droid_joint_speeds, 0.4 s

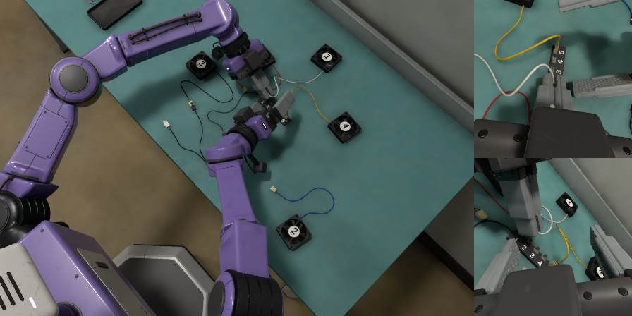R joints 134 -9 43 90 -121 -48 84, 642 97 67, 91 23 -34, 41 -53 74, 94. L joints 105 29 63 50 7 -86 -57, 662 136 42, 2 -76 -65, -100 -3 0, 4. Torso joints 526. Camera 299 -161 921, 21 24 -95, 73 -68 -1

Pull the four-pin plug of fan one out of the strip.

[0.00, 0.00, 0.00, 0.00, 0.00, 0.00, 0.00, 0.00, 0.01, -0.01, 0.00, -0.01, 0.01, -0.01, 0.01, 1.00, 0.001]
